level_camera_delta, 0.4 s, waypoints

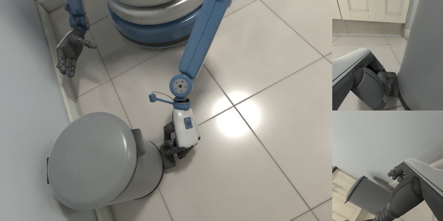R -507 603 515, 68 -10 -72, -73 -1 -68, 136, tips 21 -15 175, 30 148 177, 6 149 178, -18 150 173, -40 147 146. L -137 752 120, -53 76 -37, -51 6 86, 0, tips 30 -63 114, 25 -68 177, 9 -62 106, -14 -57 94, -32 -55 85. Camera 813, -18 92 36, 98 19 0

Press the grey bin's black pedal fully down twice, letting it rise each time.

R501500500500500500500t500500500 L500526501500500500500t500500500i500500500m500500500r500501501l500500500
